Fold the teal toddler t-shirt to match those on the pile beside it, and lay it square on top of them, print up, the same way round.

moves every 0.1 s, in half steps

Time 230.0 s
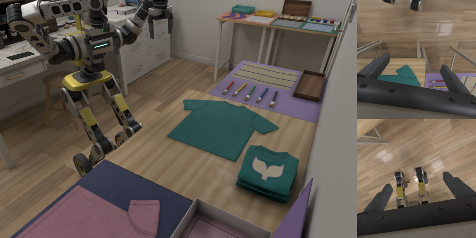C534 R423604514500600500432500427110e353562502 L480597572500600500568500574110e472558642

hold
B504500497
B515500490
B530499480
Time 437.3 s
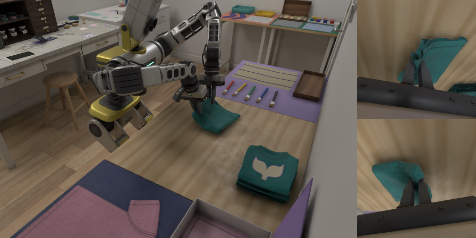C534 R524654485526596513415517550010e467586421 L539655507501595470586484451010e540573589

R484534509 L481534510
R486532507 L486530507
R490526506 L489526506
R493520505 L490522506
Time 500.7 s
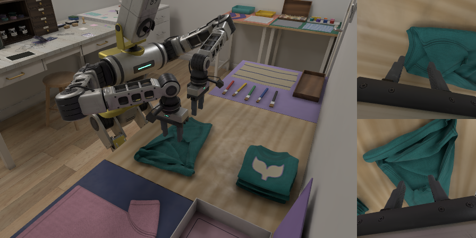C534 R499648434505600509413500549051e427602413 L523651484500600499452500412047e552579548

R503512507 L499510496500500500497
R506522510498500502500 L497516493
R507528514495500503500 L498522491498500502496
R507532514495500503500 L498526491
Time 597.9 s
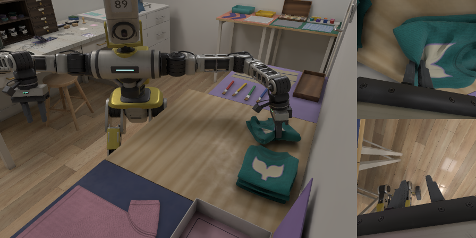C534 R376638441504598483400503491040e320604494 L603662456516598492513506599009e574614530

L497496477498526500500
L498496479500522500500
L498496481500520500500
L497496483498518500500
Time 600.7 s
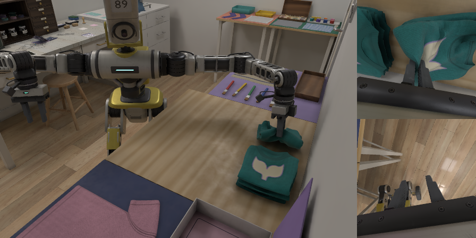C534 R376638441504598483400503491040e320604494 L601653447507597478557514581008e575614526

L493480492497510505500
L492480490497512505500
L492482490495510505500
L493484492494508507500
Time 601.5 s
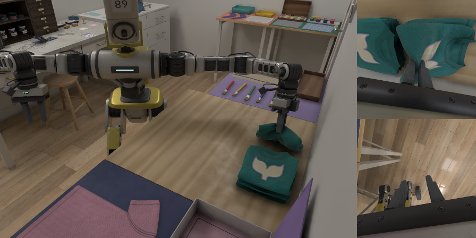C534 R376638441504598483400503491040e320604494 L598646444496596472565524572008e575614524

hold
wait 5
L498498498
L499498496
L497496493500498500500
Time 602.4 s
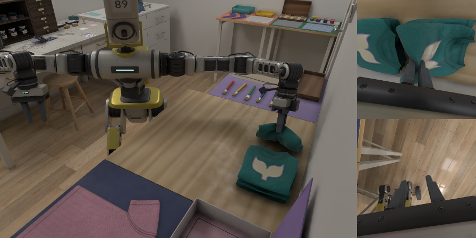C534 R376638441504598483400503491040e320604494 L597646443496596471565524572008e575614524

L496494491
L495490487500498500500
L493490484500496500500
L492490482498496500500
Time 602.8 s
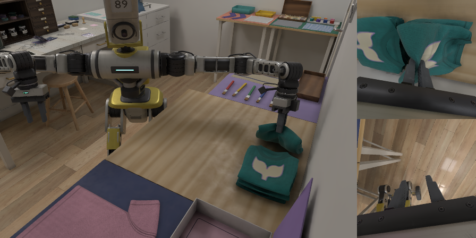C534 R376638441504598483400503491040e320604494 L597645441496596471564524573008e574614521

L491488478498496500500
L489490473498496500500
L487492473500496498500
L487494473500496498500
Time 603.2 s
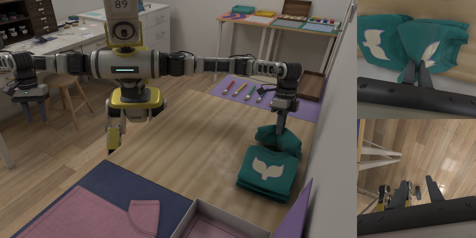C534 R376638441504598483400503491040e320604494 L594642435498596471561524575008e574613516

L488494471498496498500
L488496471500496498500
L486496470
L488496471500498498500
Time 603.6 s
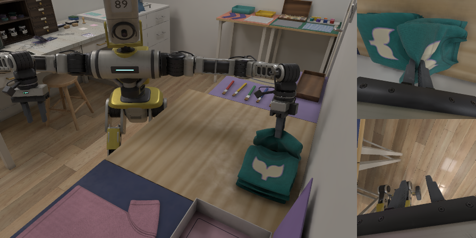C534 R376638441504598483400503491040e320604494 L591641429500596471560523577008e573613510

L487496473500496498500
L485498472500496498500
L486498470500498498500
L486500470501498496500
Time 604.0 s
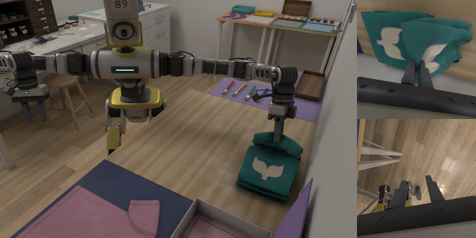C534 R376638441504598483400503491040e320604494 L588641423502596472558522578008e572613504

L486500470503498497500
L486500470503498497500
L486502470501498496500
L485502472501498496500
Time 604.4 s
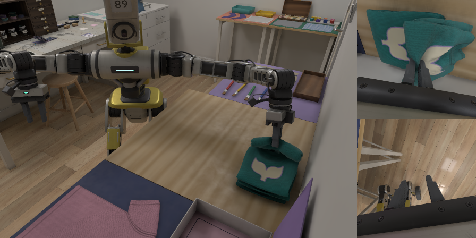C534 R376638441504598483400503491040e320604494 L585641416505596473557519580008e569612498

L485502472501498496500
L487504473501498496500
L489504475501498496500
L491504478503498497500
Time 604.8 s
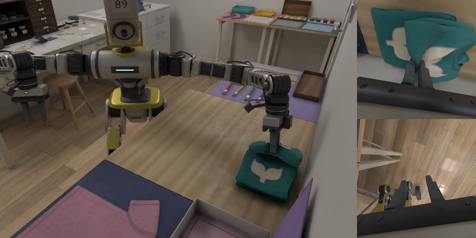C534 R376638441504598483400503491040e320604494 L582642410509596475556516581008e567612492

L490504481
L491504486500498498500
L494502489
L497502493
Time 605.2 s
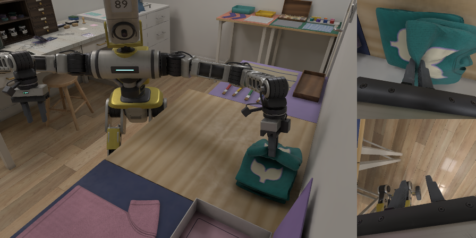C534 R376638441504598483400503491040e320604494 L580643407510596476556515582008e565611488

L499500496
L498500498
hold
hold
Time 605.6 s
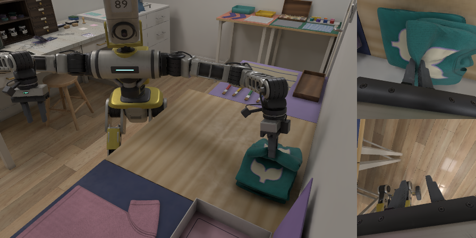C534 R376638441504598483400503491040e320604494 L580643406510596476556515582008e564611488

hold
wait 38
L498500498502500498500
hold
L495500493502500498500
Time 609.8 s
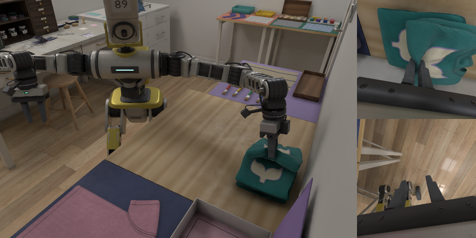C534 R376638441504598483400503491040e320604494 L580643406511597477556513582008e564611487

L494500490502498498500
L492502488502498498500
L491502486502498498500
L489502483503498497500
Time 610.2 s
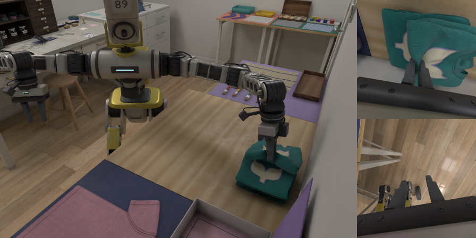C534 R376638441504598483400503491040e320604494 L578643403513597479554511583008e562611483

L488504481503498497500
L490506481505496497500
L490506481505496497500
L490508481505496497500
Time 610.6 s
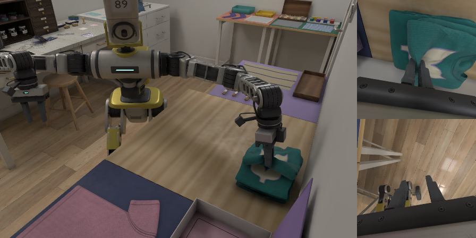C534 R376638441504598483400503491040e320604494 L575644399516597483552507585008e558610478

L491512484505496497500
L493516486505496497500
L494516489505496497500
L494516490505496497500
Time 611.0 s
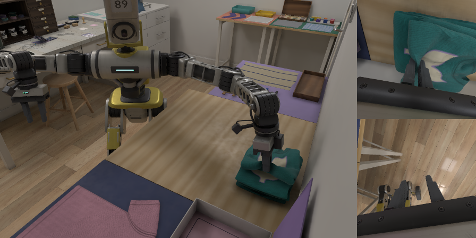C534 R376638441504598483400503491040e320604494 L574648396518597487550502587008e553610473

L495516493505498497500
L497516495505498497500
L499512496505500497500
L498508498
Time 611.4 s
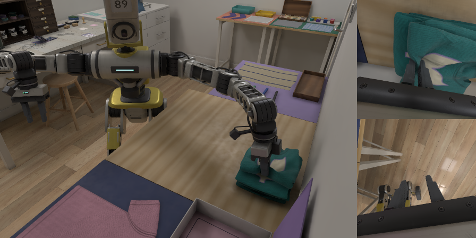C534 R376638441504598483400503491040e320604494 L573650395520597490549498587008e550610470

L498506498
L500506500500498500500
hold
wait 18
L498502498
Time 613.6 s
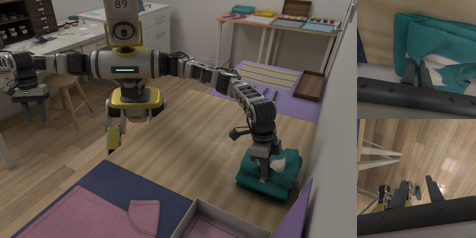C534 R376638441504598483400503491040e320604494 L573651395521597491548498587008e550611470

L498500498502502500500
L497496495
L495494495
L495496495500500498500
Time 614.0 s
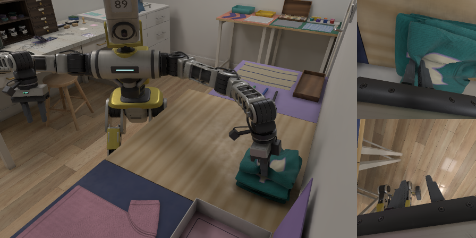C534 R376638441504598483400503491040e320604494 L573650394521597492549497587008e548610468

L495498493502500498500
L495500493502500498500
L495502493501500496500
L497504495
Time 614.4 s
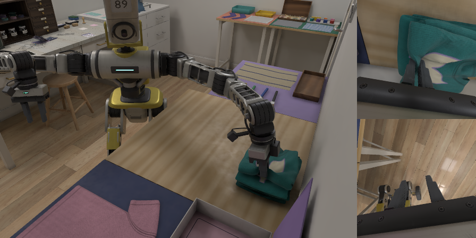C534 R376638441504598483400503491040e320604494 L572650393523597493549495587008e546609466

L497504497
hold
hold
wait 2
L499500496500498498540
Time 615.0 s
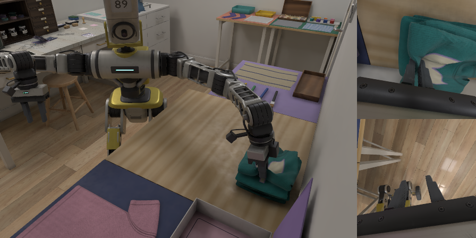C534 R376638441504598483400503491040e320604494 L571650392523597493549495587008e545609466

L496500491503498497540
L493498486503500495540
L493498486503500495500
L494498489503500497500
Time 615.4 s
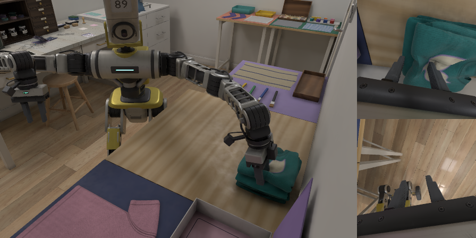C534 R376638441504598483400503491040e320604494 L570650390526596495548491587051e539608462

L496498491503500497500
hold
hold
hold
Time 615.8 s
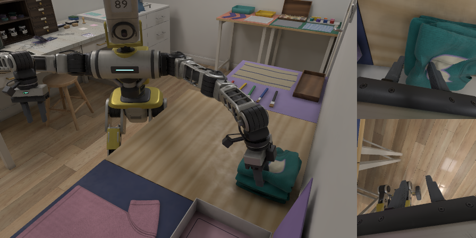C534 R376638441504598483400503491040e320604494 L569650389528596496548489587051e535607460

hold
L498496500500500500540
L498492502500500500540
L497486503500500500540
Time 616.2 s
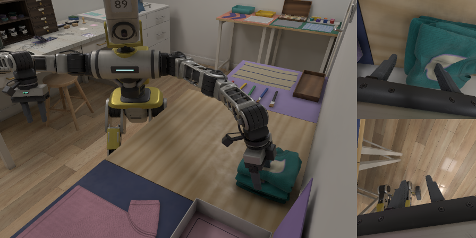C534 R376638441504598483400503491040e320604494 L569649389528596496548489587092e535607460

L499480504500500500513
L497474505
L496470511
L496468518500500502500
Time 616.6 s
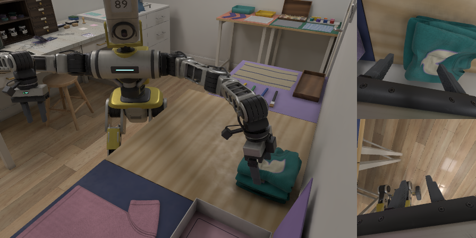C534 R376638441504598483400503491040e320604494 L568643391528596496548489587096e538605462

L497466522501500504500
L498468526500500508500
L498470530502500511500
L501472535501498513500
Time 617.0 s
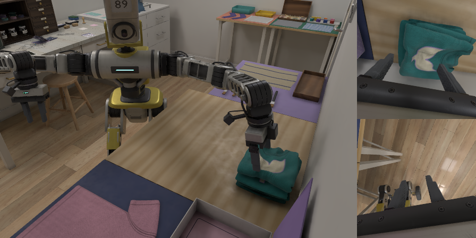C534 R376638441504598483400503491040e320604494 L568636396523597497549491587096e544603466

L501474535501498515500
L504478538501500515500
L506480538501500513500
L507484536501500513500
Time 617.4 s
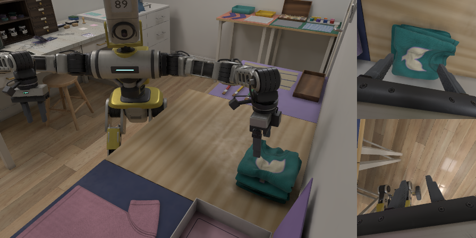C534 R376638441504598483400503491040e320604494 L569631405512599497549496587096e551602473

L505488532501500513500
L507490526502498511500
L506492520502500509500
L503496513501500506500
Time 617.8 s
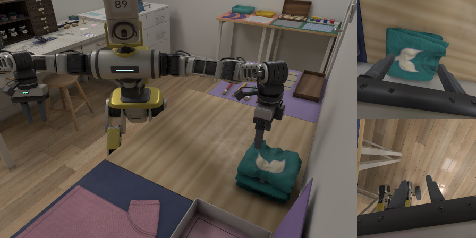C534 R376638441504598483400503491040e320604494 L570629411504600499549499587096e555602476

L503498507
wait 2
L500500500
hold
L500500502
L497498503
